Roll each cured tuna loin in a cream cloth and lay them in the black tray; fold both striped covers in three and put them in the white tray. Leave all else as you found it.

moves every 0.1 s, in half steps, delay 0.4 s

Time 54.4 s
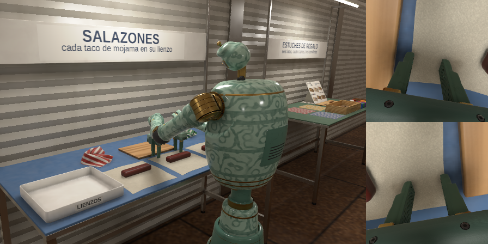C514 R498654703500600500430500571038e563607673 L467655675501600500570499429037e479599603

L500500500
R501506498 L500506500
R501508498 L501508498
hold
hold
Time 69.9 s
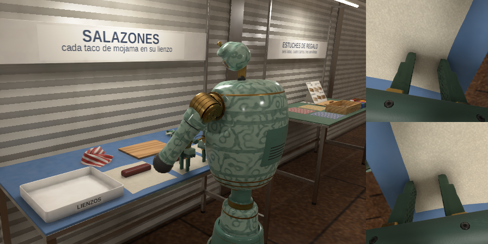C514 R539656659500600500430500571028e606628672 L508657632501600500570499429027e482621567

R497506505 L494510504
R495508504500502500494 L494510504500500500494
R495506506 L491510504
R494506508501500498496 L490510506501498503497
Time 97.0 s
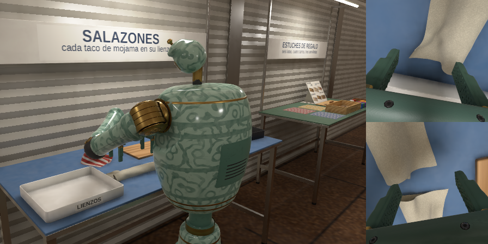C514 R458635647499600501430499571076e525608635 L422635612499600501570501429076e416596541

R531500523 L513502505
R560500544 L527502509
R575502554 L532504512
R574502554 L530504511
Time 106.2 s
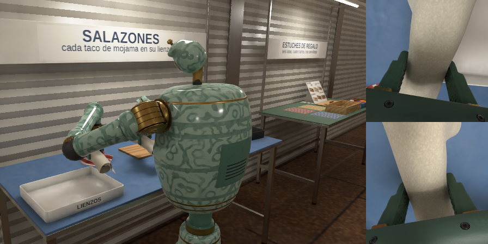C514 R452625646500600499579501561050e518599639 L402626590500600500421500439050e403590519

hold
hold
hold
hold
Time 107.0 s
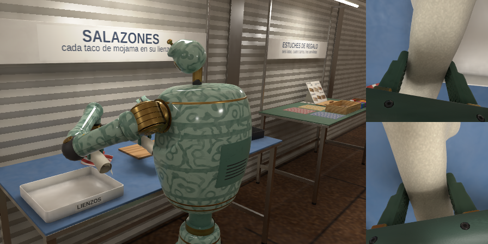C514 R452625646500600499579500561050e518599639 L402625589500600500421500439050e403589519

B500496500
B500495500
B500494500
B500493500
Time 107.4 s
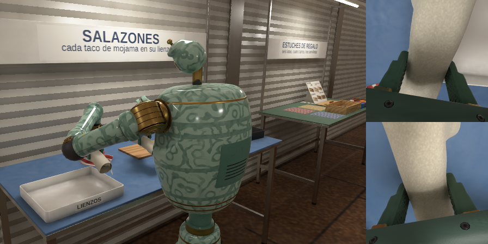C514 R452625646500600499579500561050e518599639 L402625590500600500421500439050e403589519

B500491500
B500490500
B501490500
B501490500
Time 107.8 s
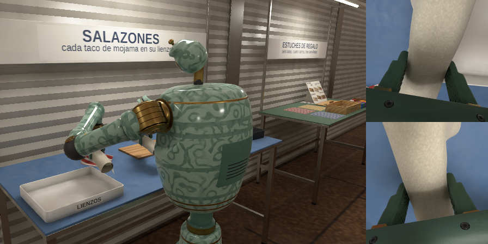C514 R453625647500600499579500561050e520599640 L403625591500600500421500439050e404590521

B500490500
B500490500
B500491500
B500492500
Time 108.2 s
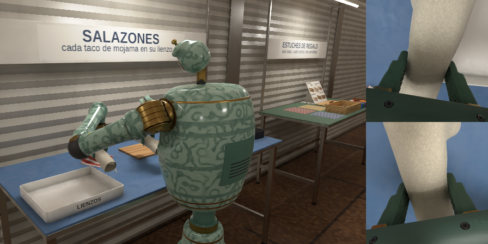C514 R456625650500600499579501561050e522599643 L406625594500600500421500439050e407590524

B500492500
R501498498 B500494500
B500495500
hold
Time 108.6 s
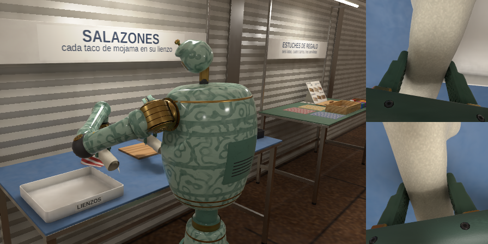C514 R459625653500600499579500561050e525599646 L409625597500600500421500439050e410589527

B500498500
hold
B500498500
B500497500
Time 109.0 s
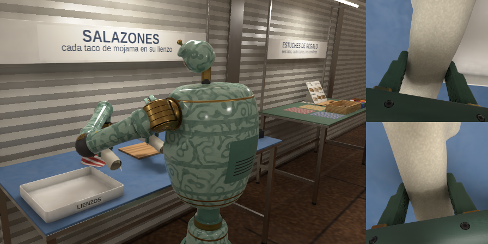C514 R461625655500600499579500561050e528599648 L411625599500600500421500439050e412589528

B500495500
B500494499
B500492500
B500491500
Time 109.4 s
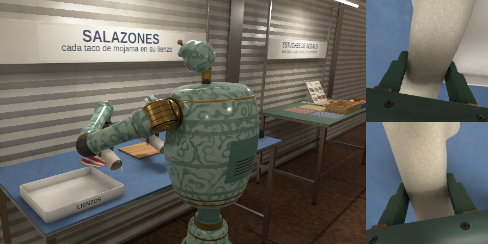C514 R461625655500600499579500561050e528599648 L412625599500600500421500439050e413589529

B501490500
B501490500
B500490500
B500490500
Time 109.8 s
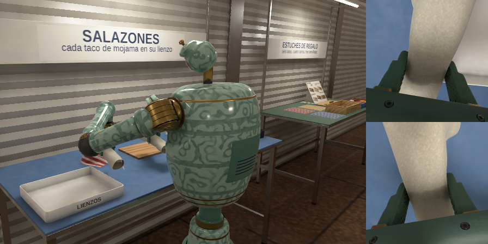C514 R464625657500600499579500561050e531599651 L414625601500600500421500439050e415590532

B500490500
B500491500
B500492500
B500492500
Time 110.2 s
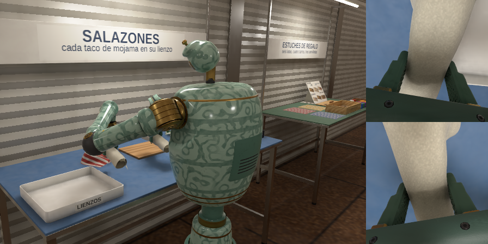C514 R466625660500600499579500561050e533599653 L416626604500600500421500439050e418590534

B500494500
B500495500
hold
hold
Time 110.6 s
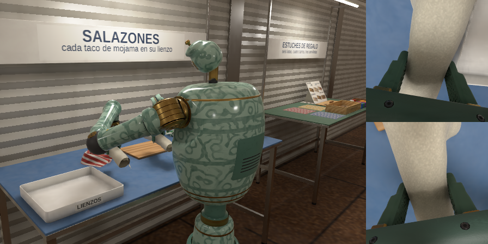C514 R469625663500600499579500561050e536599656 L419625607500600500421500439050e420590537

B500499500
B500498500
B500496500
B500495499
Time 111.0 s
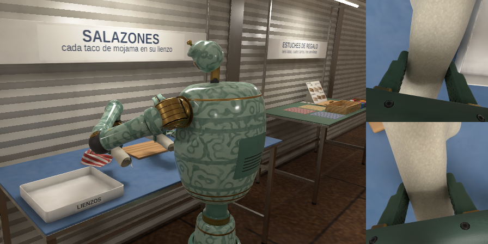C514 R471625665500600499579501561050e537599657 L421625608500600500421500439050e422589538

B500493500
B501492500
B501491500
B500491500
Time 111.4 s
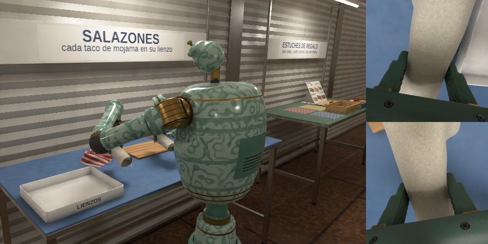C514 R471625665500600499579500561050e538599658 L421625609500600500421500439050e423590539

B500490500
B500490500
B500490500
B500490500
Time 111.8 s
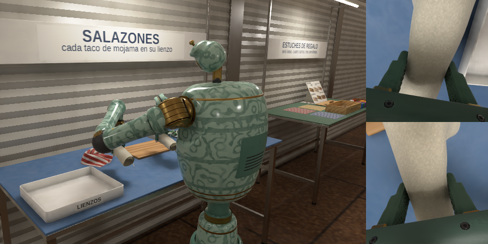C514 R474625668500600499579500561050e540599660 L424625612500600500421500439050e425589541

B500491500
B500492500
B500493500
B500494500
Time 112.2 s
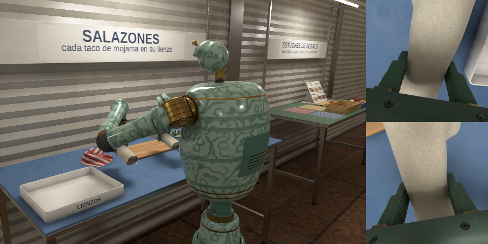C514 R477625671500600499579500561050e543599663 L427625614500600500421500439050e428589544

B500495500
hold
B500499500
B500499500
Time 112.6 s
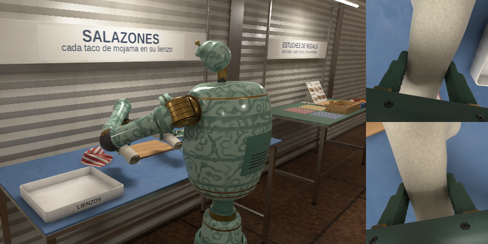C514 R480625673500600499579500561050e546599666 L430625617500600500421500439050e431589547

B500497500
B500496500
B501495499
B501493499
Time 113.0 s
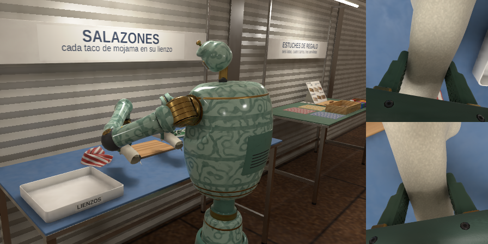C514 R481625674500600499579501561050e547599667 L431625618500600500421500439050e432589548

B500492500
B500491501
B500491500
B500490500
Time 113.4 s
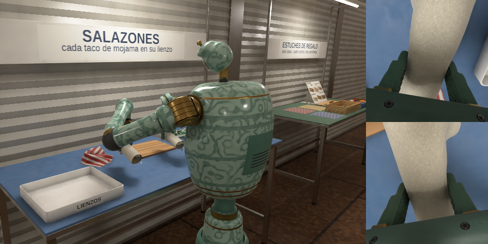C514 R482625675500600499579500561050e548599668 L432625619500600500421500439050e433590549

B500490500
B500490500
B500490500
B500491500
